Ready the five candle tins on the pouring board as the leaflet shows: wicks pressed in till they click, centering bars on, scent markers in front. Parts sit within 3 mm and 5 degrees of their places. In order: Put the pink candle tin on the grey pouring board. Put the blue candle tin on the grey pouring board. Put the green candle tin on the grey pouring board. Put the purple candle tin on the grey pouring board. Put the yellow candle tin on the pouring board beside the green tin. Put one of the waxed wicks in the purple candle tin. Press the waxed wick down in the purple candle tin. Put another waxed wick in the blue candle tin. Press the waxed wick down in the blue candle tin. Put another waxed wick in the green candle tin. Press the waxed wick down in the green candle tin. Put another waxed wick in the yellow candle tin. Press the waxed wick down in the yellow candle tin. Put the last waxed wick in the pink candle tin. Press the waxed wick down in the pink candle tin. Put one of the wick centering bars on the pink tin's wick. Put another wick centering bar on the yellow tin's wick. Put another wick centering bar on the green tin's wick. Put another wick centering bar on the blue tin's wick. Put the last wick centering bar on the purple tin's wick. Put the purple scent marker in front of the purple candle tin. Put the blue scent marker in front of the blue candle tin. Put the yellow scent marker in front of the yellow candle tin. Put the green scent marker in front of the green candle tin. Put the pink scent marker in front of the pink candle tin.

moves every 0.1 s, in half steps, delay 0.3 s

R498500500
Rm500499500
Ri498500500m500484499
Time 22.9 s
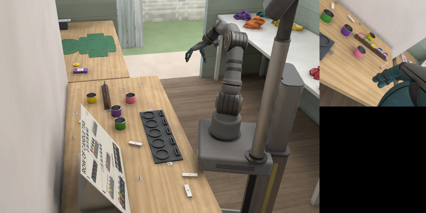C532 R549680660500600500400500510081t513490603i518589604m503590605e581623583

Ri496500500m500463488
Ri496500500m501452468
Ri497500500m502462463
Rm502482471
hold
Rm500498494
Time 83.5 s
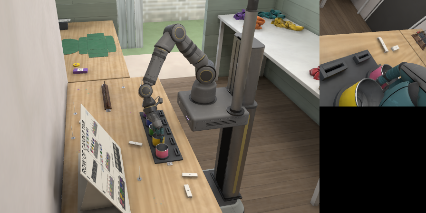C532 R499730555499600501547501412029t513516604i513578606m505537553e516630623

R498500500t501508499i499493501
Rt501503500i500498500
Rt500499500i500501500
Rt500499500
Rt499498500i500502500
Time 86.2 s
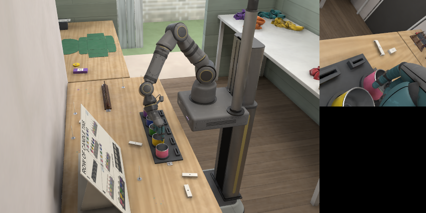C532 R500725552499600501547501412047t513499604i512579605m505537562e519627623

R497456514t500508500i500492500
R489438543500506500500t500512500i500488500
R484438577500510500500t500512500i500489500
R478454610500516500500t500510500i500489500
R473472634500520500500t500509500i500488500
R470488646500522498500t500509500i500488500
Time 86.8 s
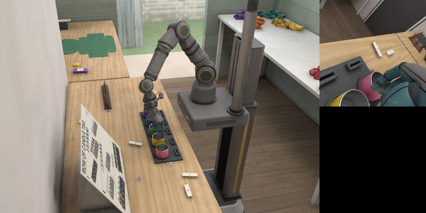C532 R499719555499600501546501411034t513507605i512571605m505537562e525623625

R470496652500522498500t500508500i500494500
R469500654500522498500t500509500i500494500
R469500654500524500500t500506499i501491498m500500499
R469500654502524500500t500501500i500497500m499500500
R469500654502524500500t500501500i500499500m499500500
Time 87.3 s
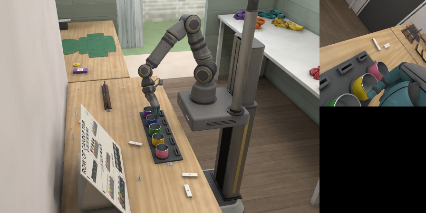C532 R494715580499600501534501406014t513520605i513556606m505537562e537618631

R469500654502524498500t501511497i502490497m500500499
R469500656500524498500t500501500i500501500m501500500
R469500656500524498500t500501500
R469500656500522498500m500500501
R469500654500522500500
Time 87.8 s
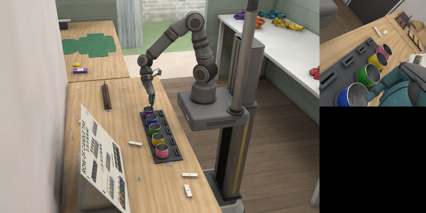C532 R489715608499600501519501402001t513528603i514547604m505537562e540617636

R469500654500524500500
R469502654502524500500
R469502654502524500500
R469502654502524498500
R469500654500524500500
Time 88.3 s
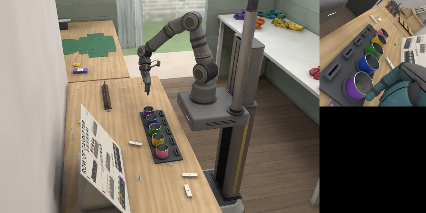C532 R483715637499600500504500400006t513527604i513552605m505537563e537620645

R469500654500524500500
R469500654500524500500
R469500654502524500500
R470502652502524500500
R470504650502524500500
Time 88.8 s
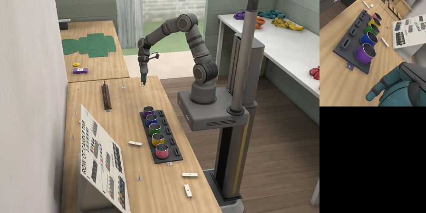C532 R477715666500600500489500401006t513527604i513552605m505537563e532628658

R471508640500522500500
R478522614500516500500
R483532583500510500500
R489530549
R493520523
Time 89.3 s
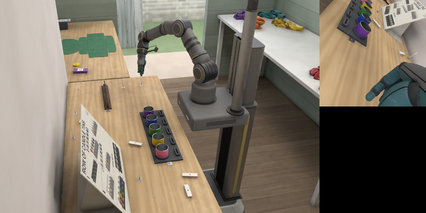C532 R472716696500600499473499404006t513527604i513552605m505537563e527642671

hold
hold
hold
hold
hold
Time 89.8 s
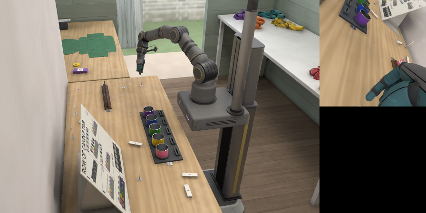C532 R470720703500600500471500404006t513527604i513552605m505537563e525648674

hold
R498498498
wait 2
R498506496
R499514494
R499522494
R498526496
R500524498
R500520498
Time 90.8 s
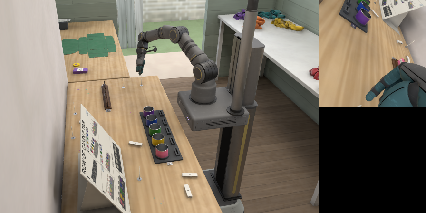C532 R470722702500600500471500404006t513527604i513552605m505537563e525649674

hold
hold
hold
hold
Rt500502500i500498500
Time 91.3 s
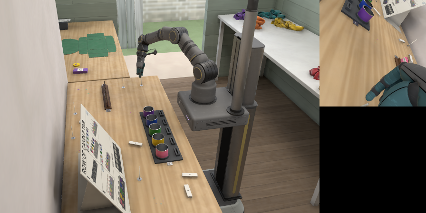C532 R470725702500600500471500404006t513527604i513552605m505537563e525650675

Rt500504500i500496500
hold
Rt500504500i500496500
Rt500504500i501495500
hold
Rt500504500i501495500
Rt500501500i500497500
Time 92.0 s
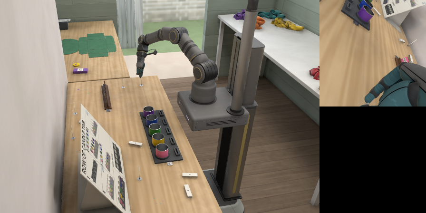C532 R470725702500600500471500404000t513531604i513548605m505537563e525650675

Ri500498499m500500499
R498498500i500499499
R498494500m500500498
hold
R500496500502500500500
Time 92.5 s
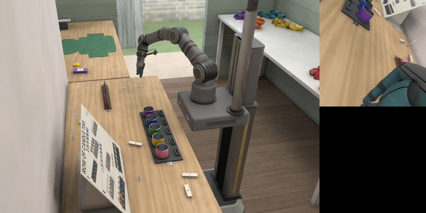C532 R470725702500600500471500404000t513532605i514544606m505537562e525650675

hold
hold
hold
hold
R498478498
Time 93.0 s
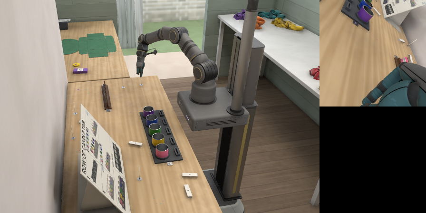C532 R470724702500600500471500404000t513531605i514543605m505537561e525649675

R498456498
R501422492
R502404480
R510408447498494500500
R515428413498488500500
R521454384498480500500
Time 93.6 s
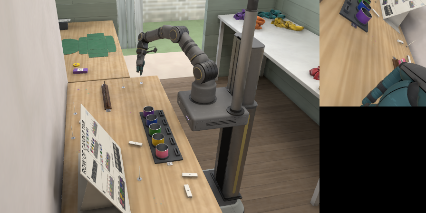C532 R470715701500600501471501404000t513531605i514543605m505537561e526645673

R523476366498476500500
R523490358498476500500
R526498356498476498500
R526500356498474498500
R526500356498474498500
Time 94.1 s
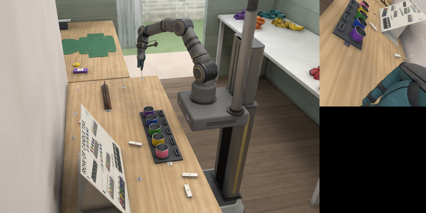C532 R473706684500600500480500402000t513531605i514543605m505537561e531631661

R526500356498474500500
R526500356498474500500
R526500356498474500500
R526500356498474498500
R526500356498474498500
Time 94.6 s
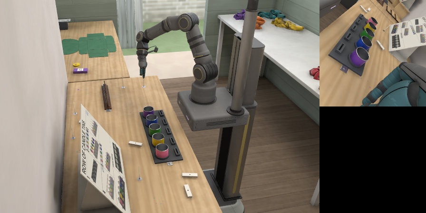C532 R478706654500600499498499400000t513531605i514543605m505537561e536622649

R525500358498476498500
R525502362498476498500
R524506370498478500500
R520516393498482500500
R515526421498488500500
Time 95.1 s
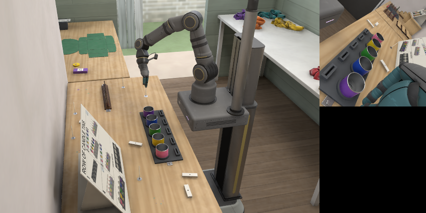C532 R482706630501600499513499401000t513531605i514543605m505537561e540618639

R507524452
hold
hold
R500502498
hold
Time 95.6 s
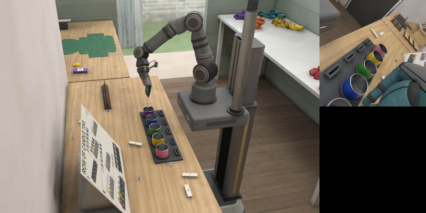C532 R485709613501600498522498403000t513531605i514543605m505537561e539618636

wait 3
R500500502
hold
hold
R500502504
R500508504
R500520504500500498500
R498534502
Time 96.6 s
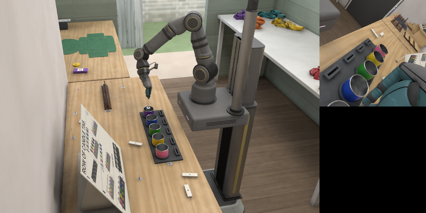C532 R486710612501600498522498403000t513531605i514543605m505537561e539618636

R498546500
R498550500
R500546500
R500538500
R500528500
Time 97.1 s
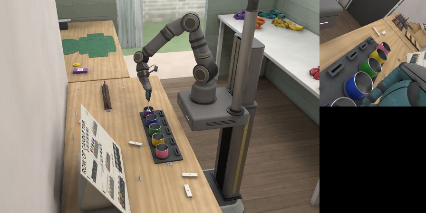C532 R486717612502600498522498403000t513531605i514543605m505537561e535620639

R500518500
hold
hold
hold
hold
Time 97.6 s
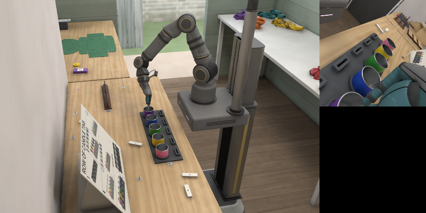C532 R486722612502600498522498403000t513531605i514543605m505537561e532621641

Rt501501499i500501500
Rt500499500i500501500
hold
Rt500499500i500503501
Rt500498500i499504501
Rt500497500i499505501
Rt500494500i498510500m500500501
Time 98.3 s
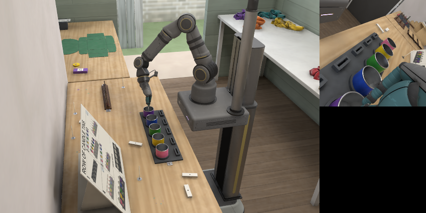C532 R486722612502600498522498403000t513529605i514542605m505537561e532621641

Rt500497500i499509500
Rt500499499
Rm500500501
Rt500501500
hold
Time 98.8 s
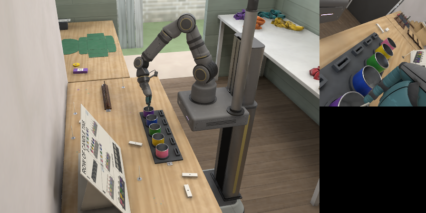C532 R486722612502600498522498403007t512524605i513551606m505537561e532621641

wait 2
R500494502
R500482502
R497472506496500500500
R497470512490500499500
R496476520480500498500
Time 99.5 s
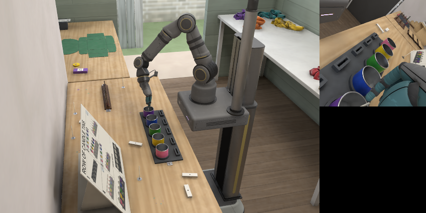C532 R486721613502600498522498403007t512526605i513553606m505537562e532621640

R495488528470500497500
R495496528470502497500
hold
hold
R498500504496500500500
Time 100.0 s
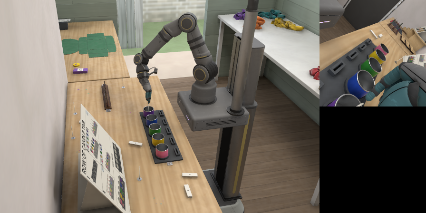C532 R485717616503599484522484404007t512526605i513553606m505537562e532622643

hold
hold
hold
R500502500
R500504500
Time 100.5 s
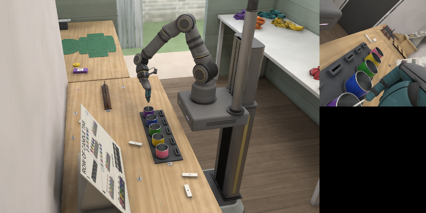C532 R485717617504598481522481404007t512526605i513553606m505537562e531623645

R500506500500500498500
R498508502
R498510502
R498514500
R500518500
R500520500
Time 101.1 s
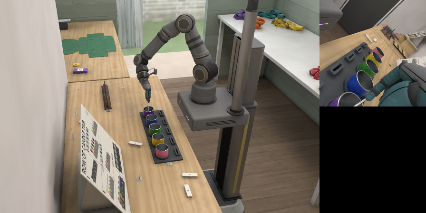C532 R485718617504598481521481404007t512526605i513553606m505537562e531624646

R500520500i500499500
hold
R498510500i500499500
R498502500
R498494500
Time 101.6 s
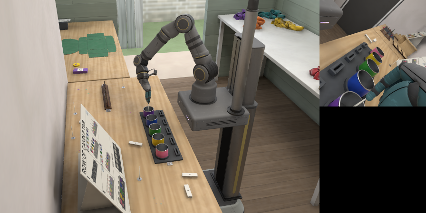C532 R485719617504598480521480404007t512526605i513553605m505537562e530624647

R500486500
R500486500
R500488500
hold
hold
hold
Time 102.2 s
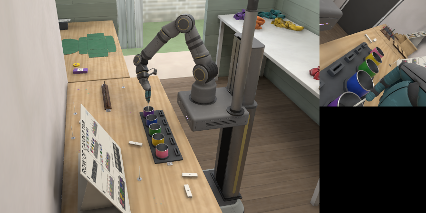C532 R485718617504598481521481404007t512526605i513552605m505537562e531623646

hold
R493484511
R485472525500502500500
R470468553502510500500
R455474578506520501500
R443484602508530501500
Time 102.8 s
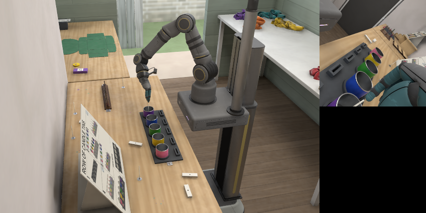C532 R484716618504598481521481404007t512526605i513552605m505537562e532623645

R435492616508536501500
R432496623510538501500
R432500625510538501500
R432500627510538499500
R430500627510538499500
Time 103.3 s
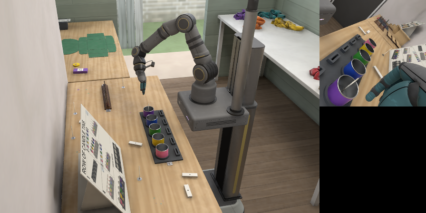C532 R475712635501599485505485401007t512526605i513552605m505537562e531625650

R430500627510540499500
R430500625510540499500
R430500625510540499500
R428500625510538497500
R428500625510538497500
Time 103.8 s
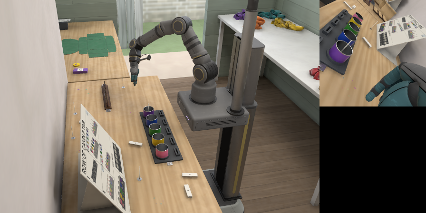C532 R462712660499600491480491402007t512526605i513552605m505537562e526632658

R428502625510538497500
R433510619510538499500
R438522610508534499500
R453538583506524499500
R468548555
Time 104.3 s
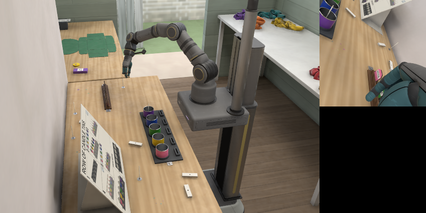C532 R449712683500600497456497410007t512526605i513552605m505537562e518645666

R481542528
R491526511
hold
hold
hold
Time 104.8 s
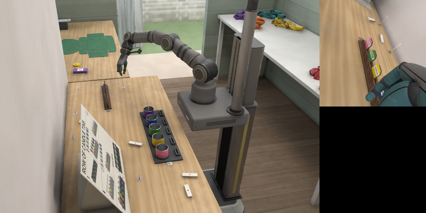C532 R443719695501600499447500415007t512526605i513552605m505537562e513660670

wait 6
R500506496
R501512494
R501520494
R500524496
R500522498
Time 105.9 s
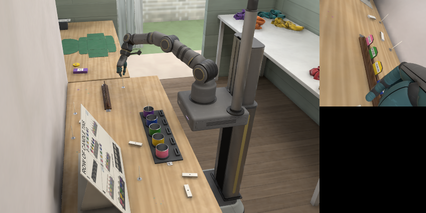C532 R442720695500600500447500415007t512526605i513552605m505537562e513660670

R500520500
hold
hold
hold
hold
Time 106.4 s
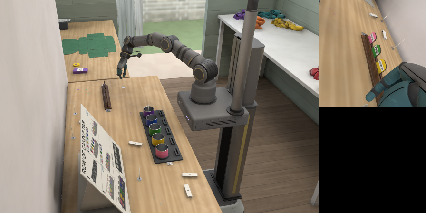C532 R443724694500600500447500415007t512526605i513552605m505537562e513661670

hold
Rt500506500i500495500
hold
Rt500506500i501494500
Rt500506500i501494500
Rt500506500i501494500
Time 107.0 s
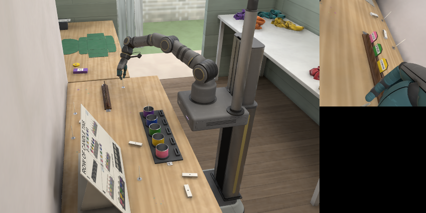C532 R443725694500600500447500415002t512529605i513549606m505537562e513661671

Rt500503499i500497499
R498498500t500503499i500497499m500500499
R498496500i500498499
R498494498
Rt501502499m500500499
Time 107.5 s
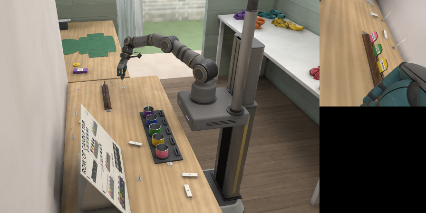C532 R443725694500600500447500415000t512533605i514545606m505537562e513661671

R500496498
R500498500
hold
hold
hold
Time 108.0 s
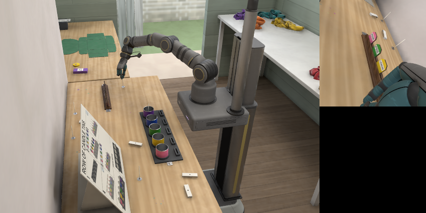C532 R442724694500600500447500415000t513533605i514545606m505537561e513661670

R500478500
R500454498
R500418500
R500394496
R508378483500498500500
R516378464500496500500
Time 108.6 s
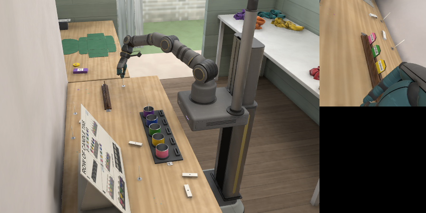C532 R442719694500600500447500415000t513533605i514545606m505537561e513659670

R534404431500488500500
R547438402498480502500
R557468379498474502500
R564486370498470500500
R565496364498468500500
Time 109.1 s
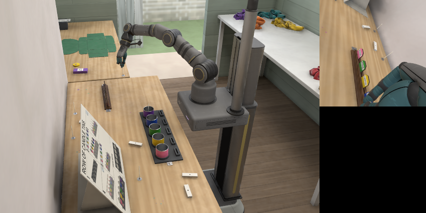C532 R445700689500600500450500414000t513533605i514545606m505537561e518644665

R567500364498468500500
R567502362496468500500
R567502364496468500500
R565500364496468500500
R565500366496468500500
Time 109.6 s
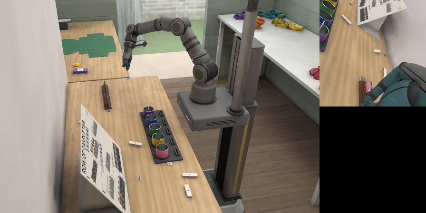C532 R456698665499600499467499406000t513533605i514545606m505537561e529627653

R565500364498468498500
R565502364498468498500
R565502366498468498500
R565502366496468500500
R565500366496468500500
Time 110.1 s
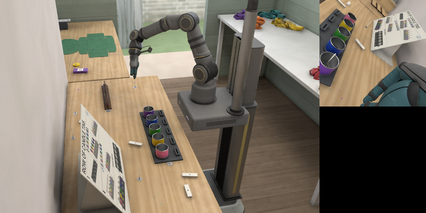C532 R468698639499600497486497401000t513533605i514545606m505537561e537619642

R565500366496468500500
R565500366496468500500
R562506370496470500500
R557528383498474498500
R549552403498480498500
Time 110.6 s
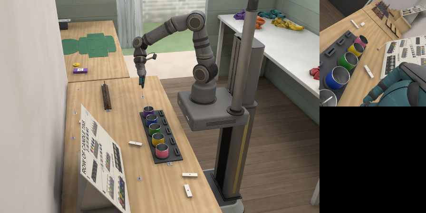C532 R482698611500600495509495401000t513533605i514545606m505537561e545616632

R533570435
R518570462
R508552485
R503530494
hold
